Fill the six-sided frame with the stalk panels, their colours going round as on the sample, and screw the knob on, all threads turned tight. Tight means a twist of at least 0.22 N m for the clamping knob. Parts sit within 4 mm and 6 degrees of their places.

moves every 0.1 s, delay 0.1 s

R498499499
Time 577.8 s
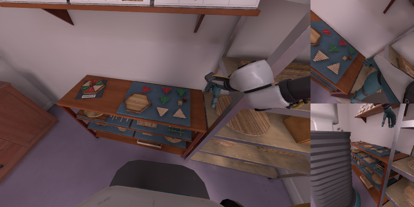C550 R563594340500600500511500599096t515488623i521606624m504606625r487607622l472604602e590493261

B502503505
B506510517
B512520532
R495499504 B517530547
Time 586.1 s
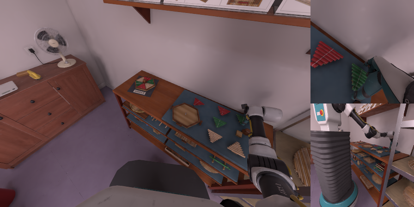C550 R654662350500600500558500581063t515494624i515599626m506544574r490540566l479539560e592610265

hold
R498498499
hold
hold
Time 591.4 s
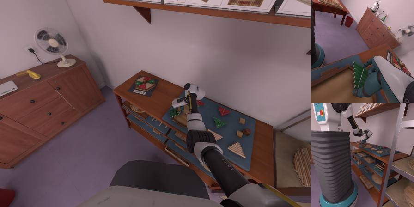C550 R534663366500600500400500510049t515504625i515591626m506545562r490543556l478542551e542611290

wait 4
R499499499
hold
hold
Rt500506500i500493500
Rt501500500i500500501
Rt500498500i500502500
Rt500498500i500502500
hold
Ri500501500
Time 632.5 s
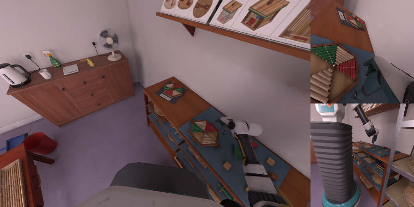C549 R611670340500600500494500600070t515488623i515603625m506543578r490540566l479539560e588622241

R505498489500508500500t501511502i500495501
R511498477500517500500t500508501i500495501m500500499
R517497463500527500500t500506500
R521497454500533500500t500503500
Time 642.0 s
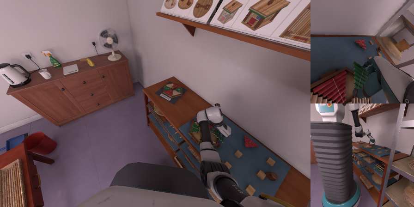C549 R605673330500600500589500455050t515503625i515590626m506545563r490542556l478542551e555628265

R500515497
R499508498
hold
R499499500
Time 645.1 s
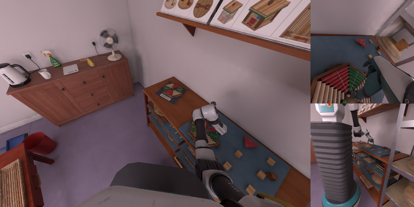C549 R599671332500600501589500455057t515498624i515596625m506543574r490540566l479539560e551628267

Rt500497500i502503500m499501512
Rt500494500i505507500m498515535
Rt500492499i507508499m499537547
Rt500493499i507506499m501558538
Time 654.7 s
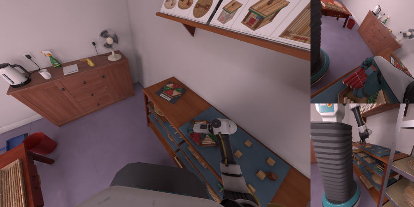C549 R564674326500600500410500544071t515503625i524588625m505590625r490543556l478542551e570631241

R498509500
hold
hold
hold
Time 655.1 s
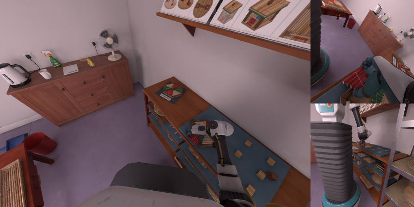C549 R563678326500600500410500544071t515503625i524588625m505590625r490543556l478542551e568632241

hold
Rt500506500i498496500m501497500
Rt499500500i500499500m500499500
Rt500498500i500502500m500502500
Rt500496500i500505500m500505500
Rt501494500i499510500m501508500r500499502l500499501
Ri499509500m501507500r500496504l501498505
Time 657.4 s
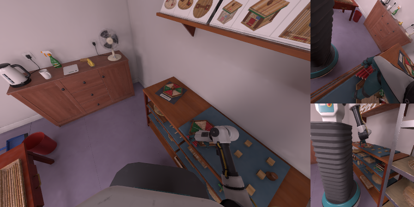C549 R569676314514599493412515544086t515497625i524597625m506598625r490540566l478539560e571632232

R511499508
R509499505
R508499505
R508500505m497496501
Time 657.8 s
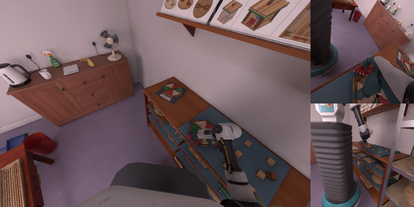C549 R574676317513599493411515544087t515497625i524597625m509601625r490540566l478539560e575630236

R505495503502501502500m496494501
R502484499506502510500m495492501
R499480496507502512500m495492501
R497486496504501508500m499498500
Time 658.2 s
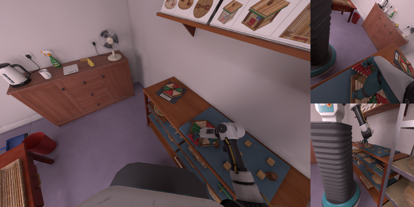C549 R575674318507600497411508544086t515497625i524597625m506597625r490540566l478539560e581627234

Rm501502500
hold
hold
hold
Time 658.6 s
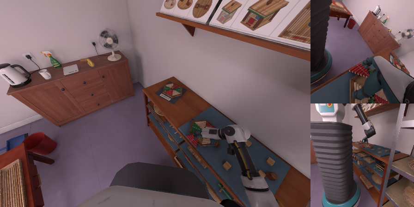C549 R574670317500600500411500545085t515497625i524597625m506596626r490540566l478539560e586624230

hold
hold
hold
R499498500
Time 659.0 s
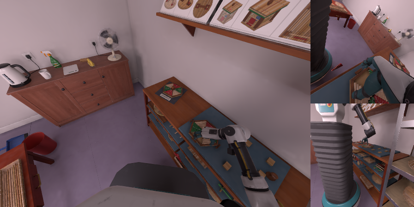C549 R574671317500600500411500545085t515497625i524597625m506597626r490540566l478539560e586624230

hold
hold
R499499500
hold
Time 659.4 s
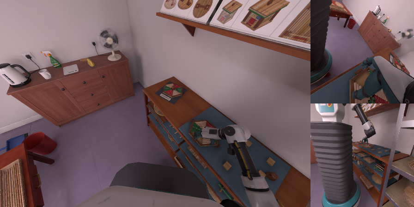C549 R574670317500600500411500545085t515497624i524597625m506597626r490540566l478539560e586624230

hold
hold
B499502498
B497510488
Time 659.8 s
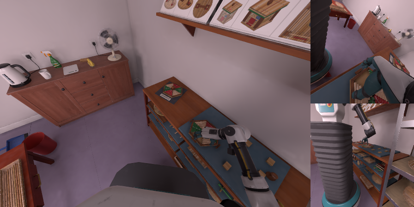C549 R574670317500600500411500545085t515497625i524597625m506597626r490540566l478539560e586624230

B493522473
B490534459
B487543448
B486548443
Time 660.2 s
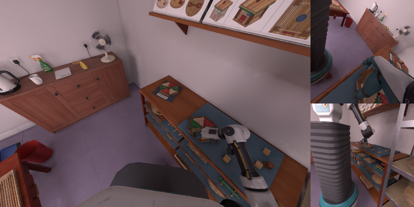C549 R572671316500600500411500545085t515497624i524597625m506597626r490540566l478539560e585624232

B486549442
B487546444
B489538453
B492528465
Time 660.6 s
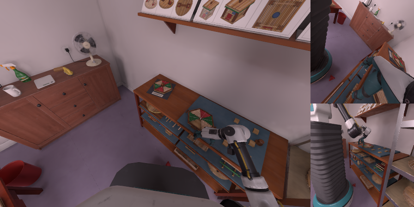C549 R575670317501600501411500545085t515497624i524597625m506597626r490540566l478539560e590624233

B495517479
B499508489
B502510488
B505521476
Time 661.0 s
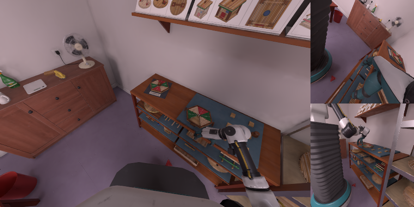C549 R575670317500600500411500545085t515497624i524597625m506597626r490540566l478539560e588624231

B508533461
B511544448
B513553437
B515559429
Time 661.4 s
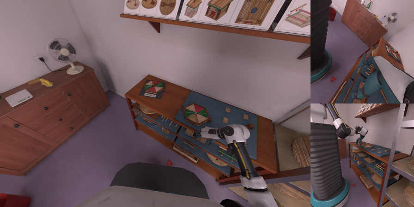C549 R572670317500600500411500545085t515497624i524597625m506597626r490540566l478539560e586624232

B517562425
B518563424
B517560427
B516556431
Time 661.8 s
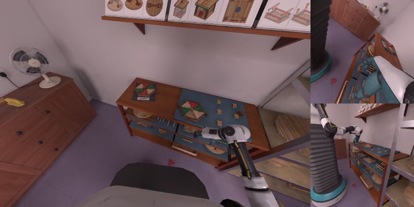C549 R574670317500600500411500545085t515497624i524597625m506597626r490540566l478539560e590624233

B513550440
B510541451
B507530463
B504519477
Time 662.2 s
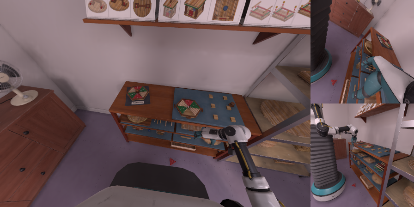C549 R575670317500600500411500545085t515497624i524597625m506597626r490540566l478539560e590623231

hold
hold
hold
hold
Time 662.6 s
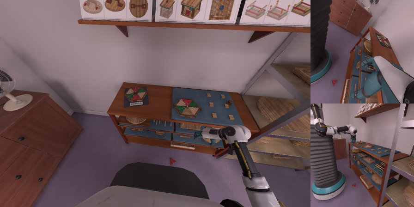C549 R575671317500600500411500545085t515497624i524597625m506597626r490540566l478539560e587623230

hold
hold
hold
hold
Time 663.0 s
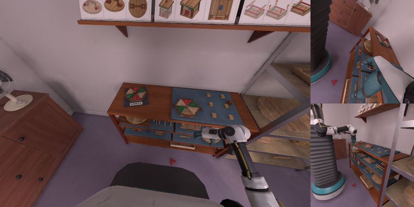C549 R574670317500600500411500545085t515497624i524597625m506597626r490540566l478539560e586624230

hold
hold
R499501500
R498504500e501505500
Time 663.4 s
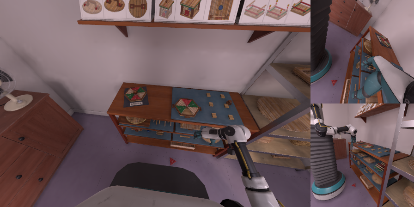C549 R574671317500600500411500545085t515497624i524597625m506597626r490540566l478539560e586624230

R498508500e502509500
R498511500e502513500
R499514500e503515500
R499517500e503518500
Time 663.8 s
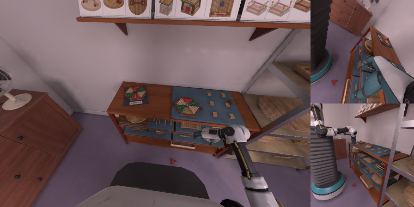C550 R574671317500600500411500545085t515497624i524597625m506597626r490540566l478539560e586624230

R499521500e503521500
R499524500e502523500
R499526500e501523500
R499525500e501523500
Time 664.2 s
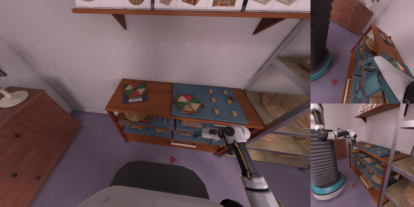C550 R574672316500600500411500545085t515497624i524597625m506597626r490540566l478539560e586623229

R499523500e502522500
R499521500e503521500
R499521500e504521500
R499521500e505521500
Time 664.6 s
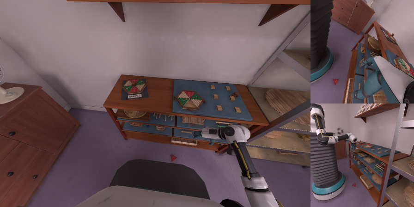C551 R574672314500600500411500545085t515497624i524597625m506597626r490540566l478539560e586623227

R500521500e505521500
R500521500e504520500
R499521500e504520500
R499522500e503521500
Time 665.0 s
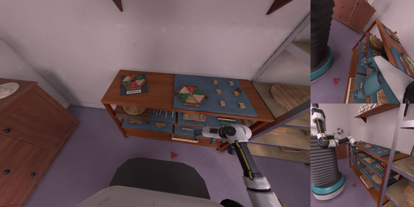C552 R574672311500600500411500545085t515497624i524597625m506597626r490540566l478539560e587621225

R499521500499500500500e504520500
R499520500e505519500
R499520500e506519499
R499523499e505520499
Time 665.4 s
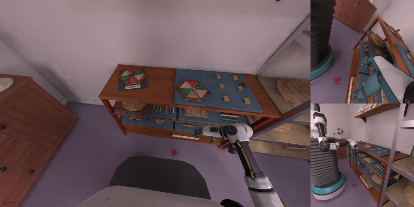C553 R573671308500600499411500545085t515497624i524597625m506597626r490540566l478539560e587620222

R499522499e506519499
R499521500e506518499
R499521500e507518499
R499522500e506519499
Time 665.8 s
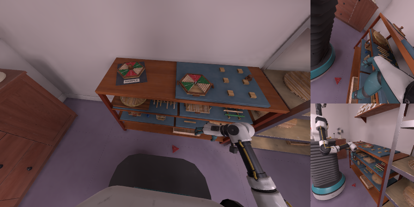C556 R573670304500600499411501545085t515497624i524597625m506597626r490540566l478539560e589619217

R499522499e507518499
R499521499e508518499
R499522499e508518500
R499522500e508518500
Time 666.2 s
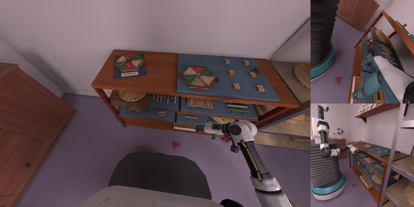C558 R572669299500600499411501545085t515497624i524597625m506597626r490540566l478539560e591615212

R500523500e508518500
R500521500e510516500
R499521499e510516500
R499521499e510515500
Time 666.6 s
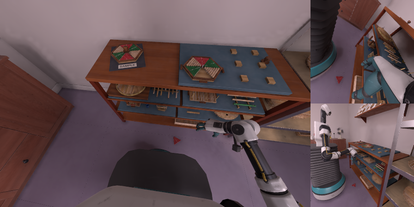C560 R572667294500600499411501545085t515497624i524597625m506597626r490540566l478539560e593612207

R499522500e509515501
R500521500e511514501
R499520500e512513501
R499521499e513512501
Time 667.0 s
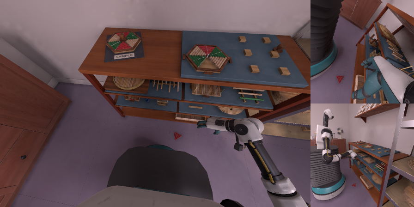C563 R571664288500600499411501545085t515497624i524597625m506597626r490540566l478539560e596607201

R499521499e514511502
R500520499e515509503
R499519499e516507503
R499520500e516507504
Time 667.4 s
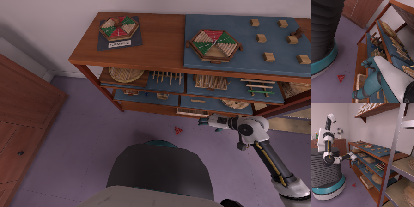C567 R570661281500600499410501545085t515497624i524597625m506597626r490540566l478539560e601599195

R499521500e517505506
R500519500e521499508
R499516500e524490511
R499513500e529478518
